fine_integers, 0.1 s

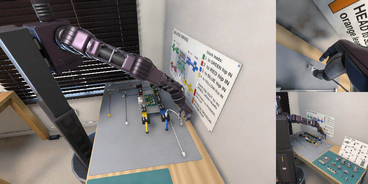R 338 -604 50, -36 -1 -93, 37 -92 -14, 14, tips 12 20 105, 13 58 105, 6 36 62, -9 33 55, -18 33 50. Base. Camera -194 -746 646, 59 54 -60, 63 -77 -8
33844,-60386,5027,-29615,-6109,5581,1430,1232,2029,10481,1295,5791,10516,550,3646,6193,-866,3340,5503,-1822,3306,4974,0,0,0

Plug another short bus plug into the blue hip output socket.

33871,-59964,4765,-30341,-6382,6550,1375,1235,2030,10484,1274,5824,10524,548,3654,6211,-824,3346,5432,-1805,3305,4980,1,0,-4
